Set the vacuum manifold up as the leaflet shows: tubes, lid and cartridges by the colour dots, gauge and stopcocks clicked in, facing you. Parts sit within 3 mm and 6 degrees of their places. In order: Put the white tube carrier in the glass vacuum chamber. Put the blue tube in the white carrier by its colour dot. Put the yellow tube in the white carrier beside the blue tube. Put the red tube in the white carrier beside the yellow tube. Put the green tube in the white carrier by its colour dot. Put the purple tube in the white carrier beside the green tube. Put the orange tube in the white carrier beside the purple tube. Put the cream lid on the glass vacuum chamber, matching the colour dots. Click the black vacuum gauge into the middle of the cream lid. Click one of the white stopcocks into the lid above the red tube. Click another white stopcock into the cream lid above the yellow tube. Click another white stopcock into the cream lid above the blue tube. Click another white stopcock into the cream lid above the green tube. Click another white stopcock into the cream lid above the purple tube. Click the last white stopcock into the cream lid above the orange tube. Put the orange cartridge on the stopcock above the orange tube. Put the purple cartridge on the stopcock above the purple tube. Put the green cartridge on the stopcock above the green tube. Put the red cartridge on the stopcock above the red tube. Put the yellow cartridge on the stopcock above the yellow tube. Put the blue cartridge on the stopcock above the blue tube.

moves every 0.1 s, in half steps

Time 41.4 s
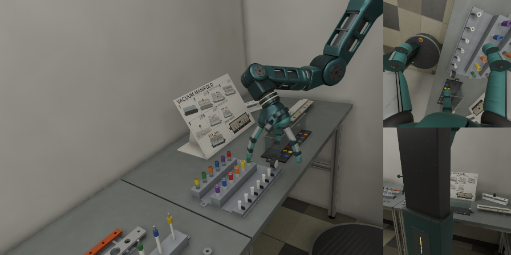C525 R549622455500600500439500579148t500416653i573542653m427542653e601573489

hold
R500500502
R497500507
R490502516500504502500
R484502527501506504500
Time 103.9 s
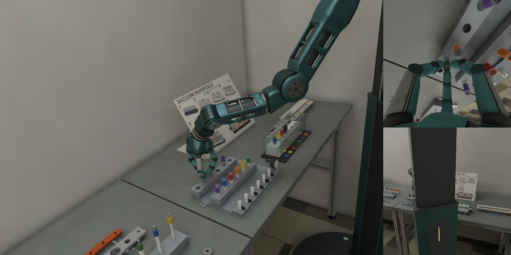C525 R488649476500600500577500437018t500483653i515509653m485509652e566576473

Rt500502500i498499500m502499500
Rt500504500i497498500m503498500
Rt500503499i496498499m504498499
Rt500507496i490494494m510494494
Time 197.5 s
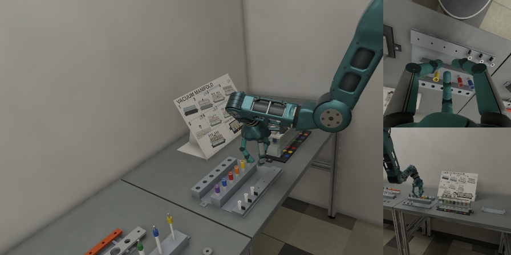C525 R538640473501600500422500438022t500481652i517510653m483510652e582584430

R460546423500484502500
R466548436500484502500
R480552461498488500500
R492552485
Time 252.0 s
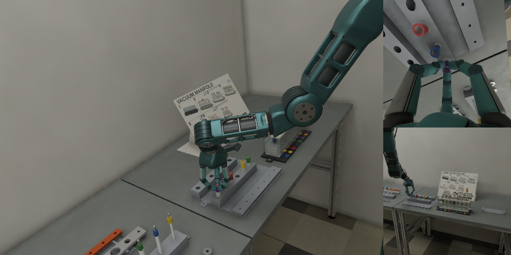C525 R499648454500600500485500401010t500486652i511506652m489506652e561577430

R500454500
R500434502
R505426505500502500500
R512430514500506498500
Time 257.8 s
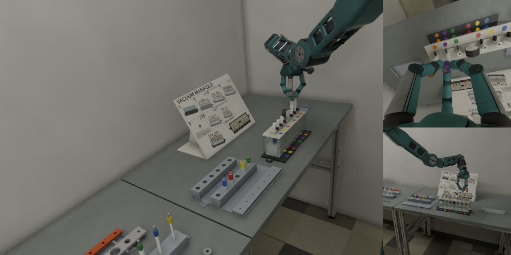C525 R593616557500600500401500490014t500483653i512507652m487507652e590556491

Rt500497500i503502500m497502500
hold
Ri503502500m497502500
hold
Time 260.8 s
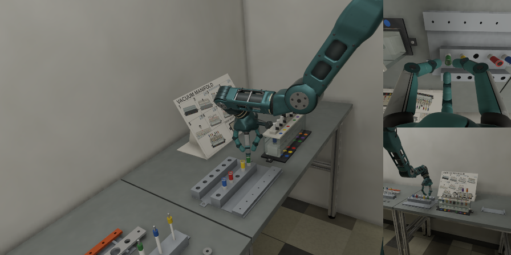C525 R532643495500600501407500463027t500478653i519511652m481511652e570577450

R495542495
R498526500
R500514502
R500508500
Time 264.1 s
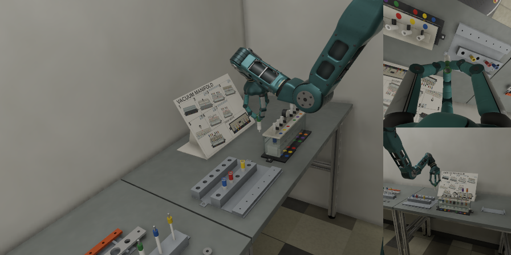C525 R547614510500600500425500434010t500487651i512507651m488507651e577579454

R570468572500520498500
R570472572500524498500
R570474574502524498500
R570476574502528500500
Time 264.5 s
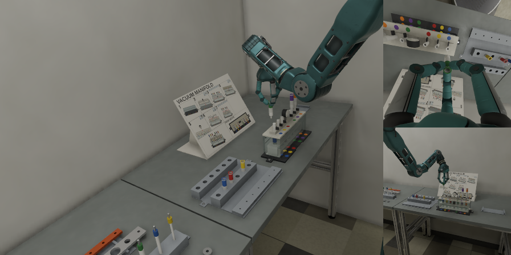C525 R564607527500600499414500449010t500487651i512507651m488507651e580575465

R572478574502530500500
R569484571502532500500
R565488567502534498500
R558494562500534498500
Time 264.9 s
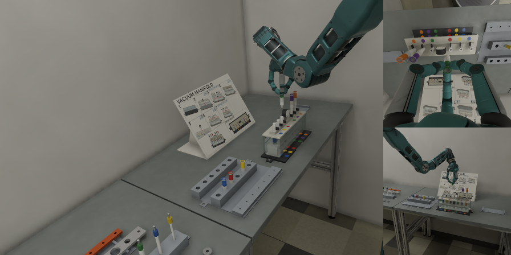C525 R579604542500600499404500472010t500487651i512507651m488507651e584568477

R551500557500532500500
R541514544502528500500
R531526532502520500500
R517528516500510500500
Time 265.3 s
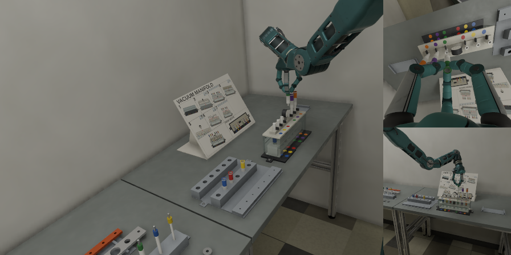C525 R587608550500600499401500489010t500487651i512507651m488507651e587562486

R505520505
R498514498
R498508498
hold
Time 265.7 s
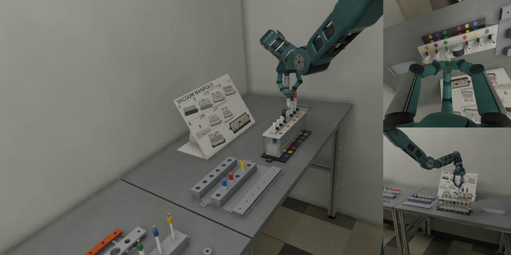C525 R587610550500600499401500490010t500487651i512507651m488507651e587561486

R500500500502500500500t500509496i486493492m514493492
R500500500
hold
hold
R500502500i487493492m513494492
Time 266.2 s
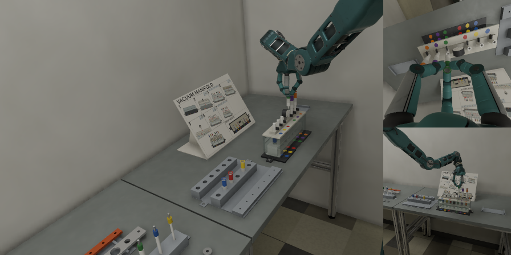C525 R587610550500600500401500490010t500487651i512507651m488507651e587562486

R498506500i487493492m513494492
R498510498i487493492m513494492
R498512498i487493492m513494492
R500512500i487493492
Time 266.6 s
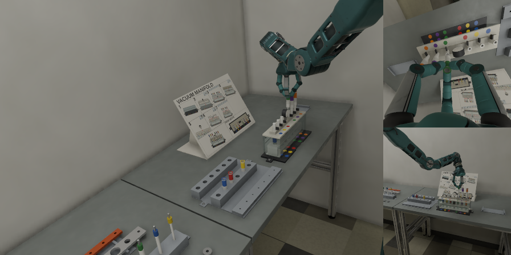C525 R587612550500600500401500490010t500487651i512507650m488507650e587562485

R500510500i487494493m513494493
R500508500
R500512500
R500514500
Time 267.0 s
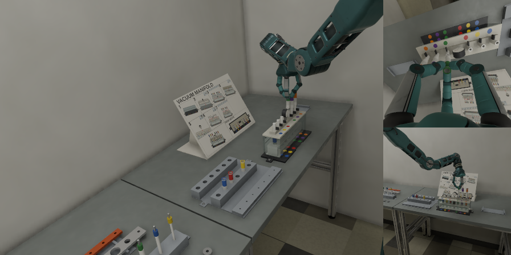C525 R587614551500600501401500490010t500487651i511507650m489507650e587562485

R500500500
hold
hold
hold
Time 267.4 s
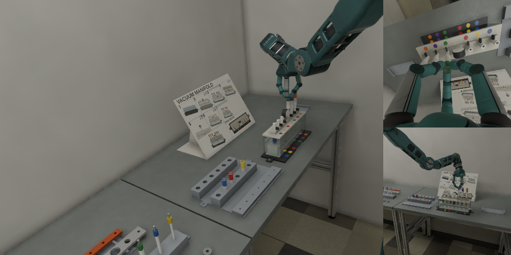C525 R587614551500600500401500490010t500487651i512507650m488507650e587562485

hold
hold
R500496498
R500492500
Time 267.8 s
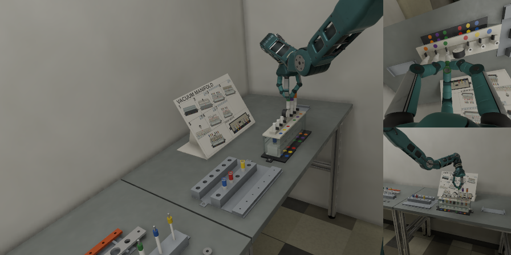C525 R587613550500600500401500490010t500487651i512507650m488507650e587562485

R498490502
R500490502
R500492500
hold
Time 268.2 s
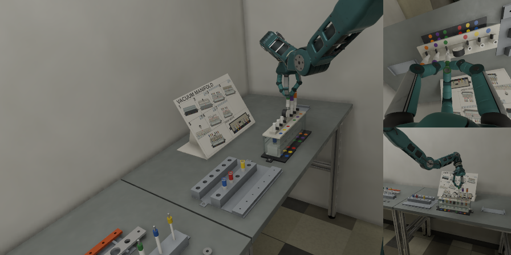C525 R587611551500600500401500490010t500487651i512507650m488507650e587562486

R500498498
hold
R500500500
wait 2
R502502500
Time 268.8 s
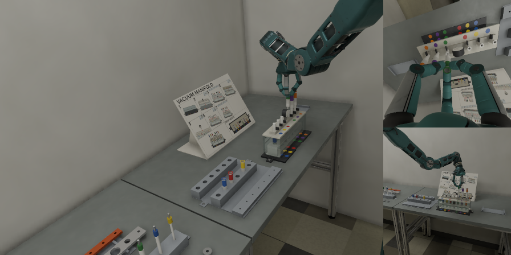C525 R587611550500600500401500490010t500487651i512507650m488507650e587562486

R502504498
R502508498
R502508500500500498500
R500510500
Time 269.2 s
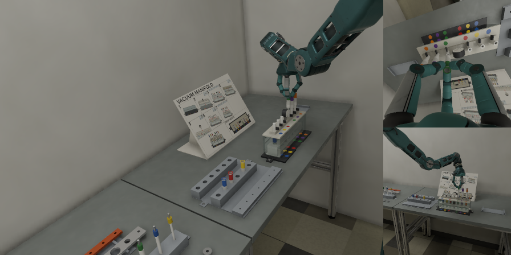C525 R587612550500600500401500490010t500487651i512507650m488507650e587562485

R500510500
R500510500
R500510500
R500510500
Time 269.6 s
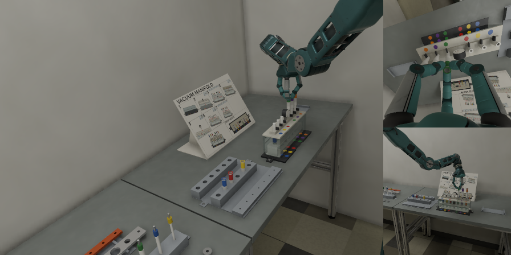C525 R587615550501600500401501490010t500487651i512507650m488507650e587562485

R500510500
R500508500
hold
hold
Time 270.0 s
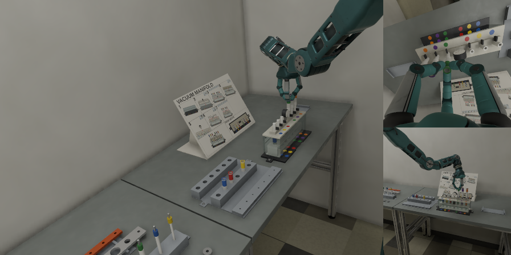C525 R587616550501600500401501490010t500487651i512507650m488507650e587562485

Rt500507496i490495495m510495495
Rt500503499i497498499m503498499
Rt500499500i501500500m499500500
Rt500499500
Rt500498500i501501500m499501500
Rt500498500m499501500
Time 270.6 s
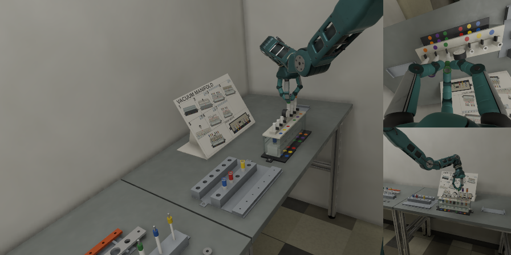C525 R587616550501600500401501490014t500485652i513508651m487508651e587562485

Ri501501500
hold
Rt500498500
Ri502501501m498501501
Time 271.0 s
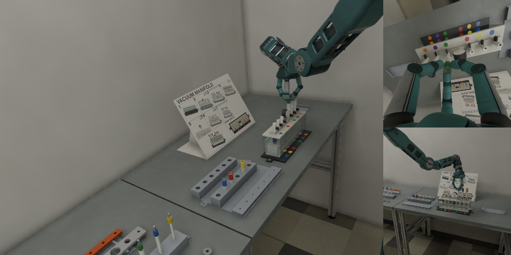C525 R587616550501600500401501490016t500483652i514508651m486508651e587562485

Rt500497501i502501501
Ri502501501m498501501
Rm498501501
Ri501501501
hold
R500498500
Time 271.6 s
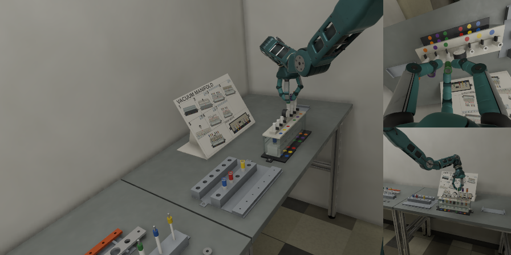C525 R587616550501600500401501490022t500481653i517510653m483510652e587562485

R500488498
R498476498t500498500i502501500m498501500
R497462496500498500500
R493452491500494500500t500498500m498501500
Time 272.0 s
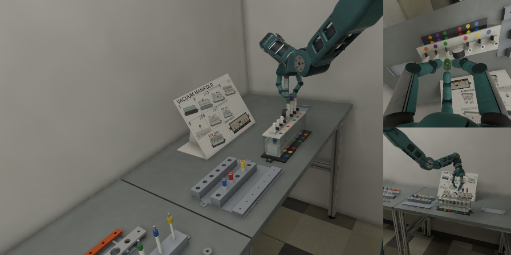C525 R587612550501600500401501489025t500479653i518510653m482510653e587562485

R473462470500486500500
R452482447500476500500
R437504429498468500500
R432516421498464500500
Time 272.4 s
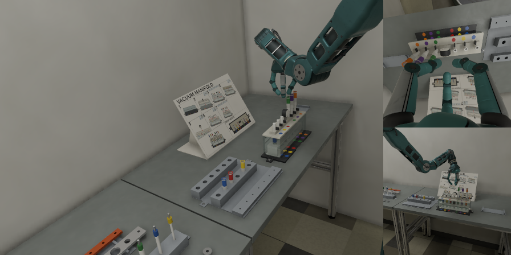C525 R578607540501600500404501473027t500478653i519511653m481511653e584569477

R429524420500464500500
R430528422500464500500
R430532422498464502500
R430534422498464502500
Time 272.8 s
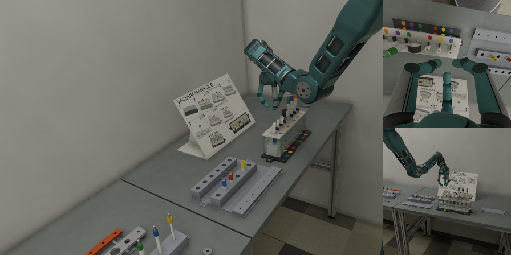C525 R565612526501600501412501452027t500478653i519511653m481511653e581577462

R430536422498464500500
R430536422500464500500
R430536424500464502500
R432536423498464502500
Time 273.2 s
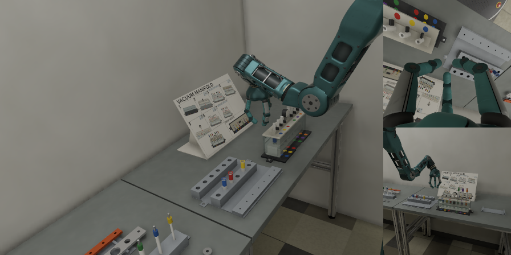C525 R547620507501600501431501428027t500478653i519511653m481511653e580581450

R432538423498466502500
R432538423498466502500
R432538423498464500500
R430538424500464500500
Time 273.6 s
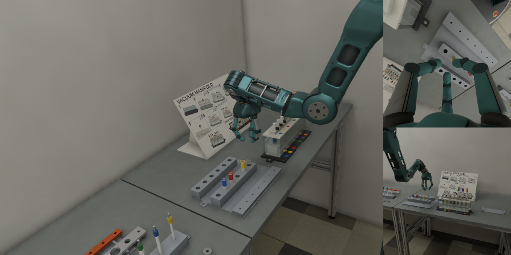C525 R532628491500600500452500412027t500478653i519511653m481511653e579583441

R430538424500464502500
R432540423498466502500
R437540429498468502500
R444542440498472502500
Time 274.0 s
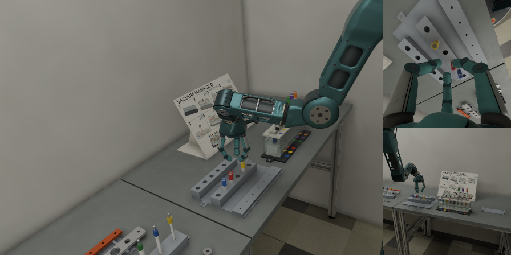C525 R518637475500600500476500403027t500478653i519511653m481511653e575583436

R464548459498480502500
R483550480
R495540495500498500500
R500524500
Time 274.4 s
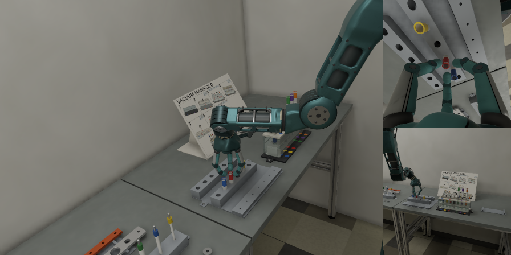C525 R512647469500600500485500401027t500478653i519511653m481511653e573582435

R500514502
R500508500
hold
hold
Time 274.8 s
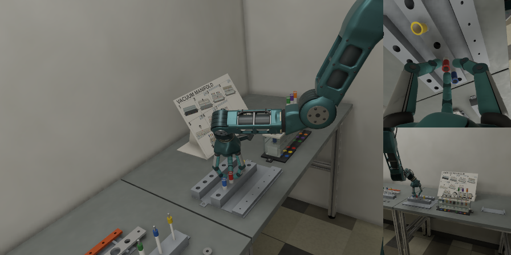C525 R512649470500600500485500401027t500478653i519511653m481511653e573582435

hold
R503502504
R503502506t500503500i497498500m503498500
Rt500509500i492495500m508496500
R500500502t500503499i498499499m502499499
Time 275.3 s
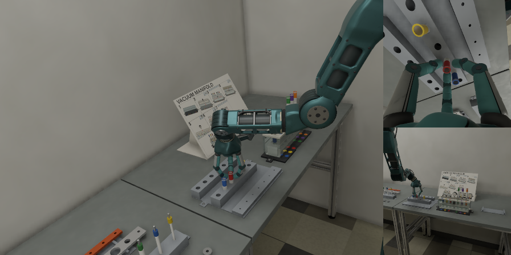C525 R513649470500600500485500401021t500481653i516509653m483510653e573582435

Rt500506497i492495496m508496496
Rt500504500i496498500m504498500
Rt500503501i497498501m502499501
Rt500501500i498499499m502499499
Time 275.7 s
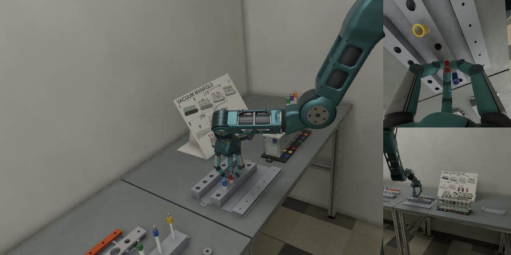C525 R512649470500600500485500401013t500485653i512507653m487508653e573582435

Rt500505496i491495494m509495494
Rt500510493i486492490m514492490
hold
R500498500m512493493
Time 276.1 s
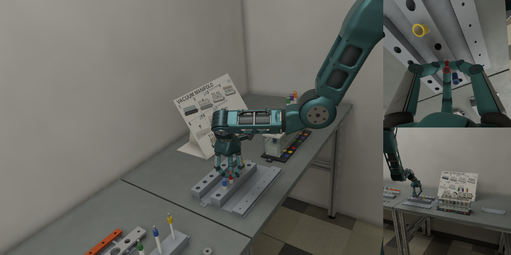C525 R513649470500600500485500401010t500486651i511506651m489507651e573582435

R500490500i489493493
R500476500
R500454500
R502434500
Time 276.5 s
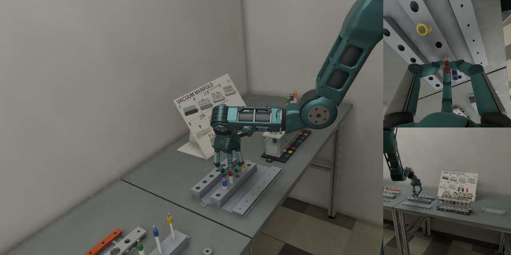C525 R512644470500600500485500401010t500486651i511506651m488507651e573582435

R505430505500502500500
R512434514500504500500
R531444534500510500500
R550452553500518500500
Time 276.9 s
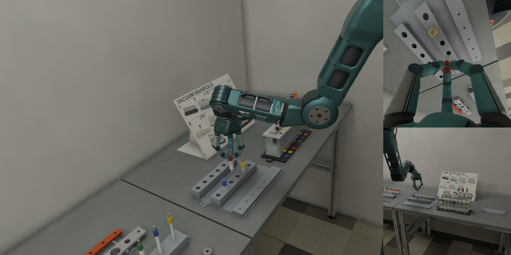C525 R516630474499600500481500402010t500486651i511506651m488507651e575583436

R563458567500524498500
R566460575500524498500
R568464577500524500500
R570464574500524500500
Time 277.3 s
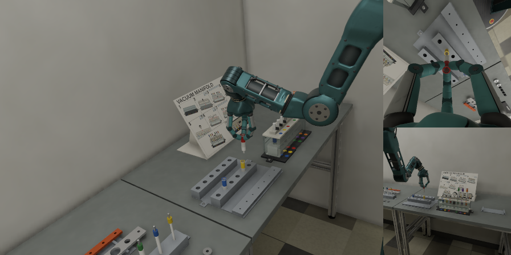C525 R530621489499600500464499407010t500486651i511506651m488507651e579583441

R570464574500526498500
R568464575500526498500i489493493m511492493
R568466577502524498500i489493493m511492493
R570466576502524498500i489493493m511492493
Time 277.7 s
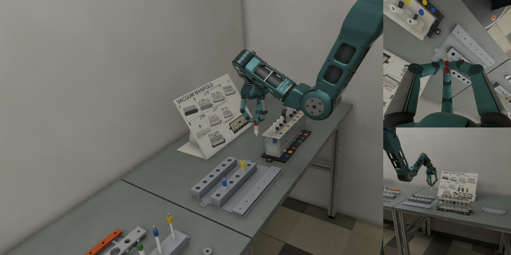C525 R545613504499600499447499415010t500486651i511506651m488507651e580582448

R570466576500526500500i489493493m511492493
R570468576500526500500i489493493m511492493
R570472576502526498500i489493493m511492493
R570474576502526498500i489493493m511492493
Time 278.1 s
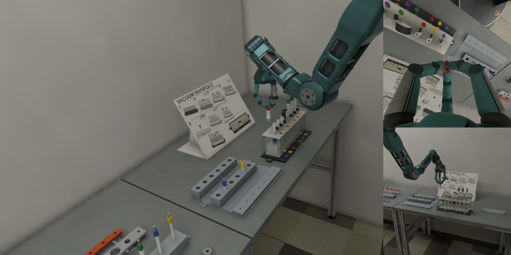C525 R560607520499600499432499427010t500486651i511506651m488507651e582579459

R570480576502524500500i489493493m511492493
R568490573500524500500i489493493m511492493
R551512555500518498500i490492493m511491493
R534528537502512498500i490492493m511491493
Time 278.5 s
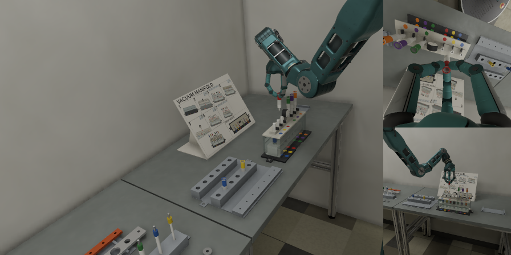C525 R574605535499600499421499439010t500486651i511506651m488507651e585574469

R515530518502506500500i490492493m511491493
R503522504i490492493m511491493
R498514498i490492493m510491493
R498508498i490492493m510491493
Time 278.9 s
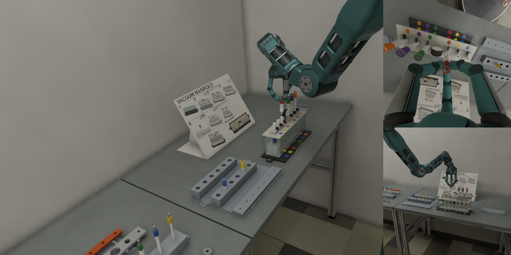C525 R576610537500600500419499441010t500486651i511506650m488507651e586574470

R500504500i490492493m510491493
Ri490492494m510491493
Ri490492494m510491493
Ri490492494m510491493
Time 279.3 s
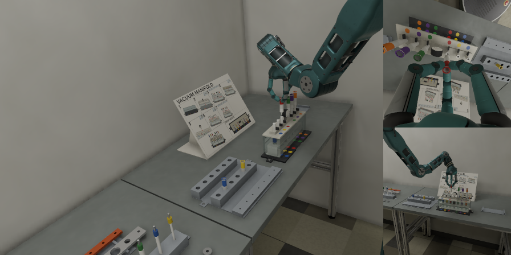C525 R576611537500600500419500441010t500486651i511506651m489507650e586575469

Ri490492493m510491493
Ri490492493m510491493
Ri490492493m510491493
Rt500510495i490492494m510491493
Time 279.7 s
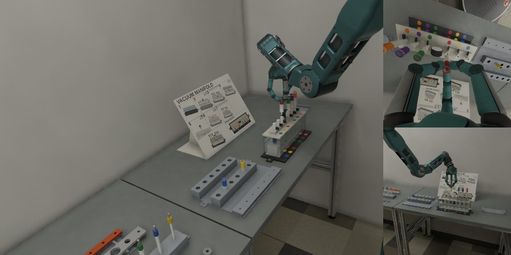C525 R576611537500600500419500441010t500486651i511506650m489507650e586575469

Ri490492494m510491493
R500504498i490492494m510491493
R500508498500502500500i490492493m510491493
R500510498i490492493m510491493
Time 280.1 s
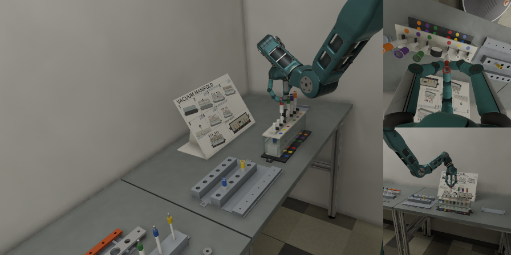C525 R576612537500600500419500441010t500486651i511506651m489507650e586575469

R500510498i490491493m510491493
R500510500i490492494m510490493
R500510500i490492494m510490493
R500510500i490492494m510490493
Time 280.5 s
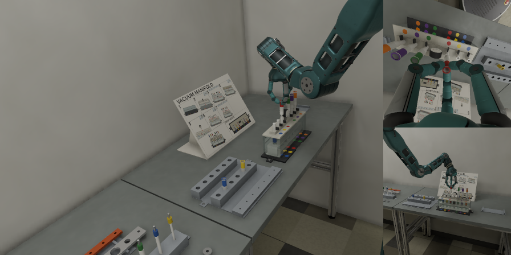C525 R576614537500600500419500442010t500486651i511506651m489507650e587575468

R500512500i490491494m510490494
R500512500i490491493m510490493
R500510500i490491493m510490493
Ri490491493m510490493
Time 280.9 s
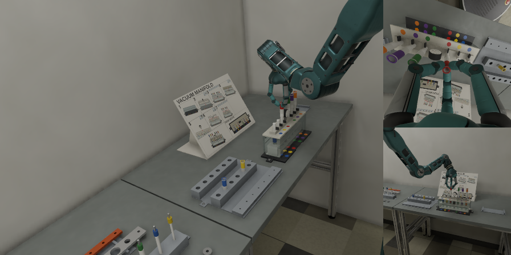C525 R576616537500600500419500442010t500486651i511506650m488507651e587575468

Ri490491494m510490493
Ri490491494m510490493
Ri490491494m510490493
Rt500508496i493493495m507492495
Rt500503499i497498499m503497499
Rt500499500i501500500m499500500
Rt500498500i501501500
Rm499501500
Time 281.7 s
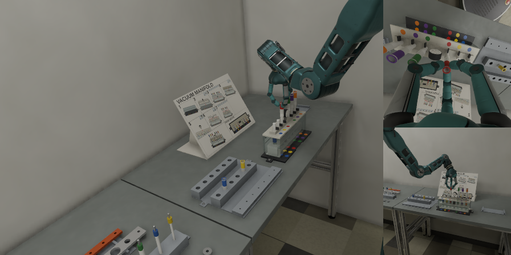C525 R576616537500600500419500442013t500484651i512507651m487507651e587575468

hold
hold
hold
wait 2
Rt500499500i501501500m499500500
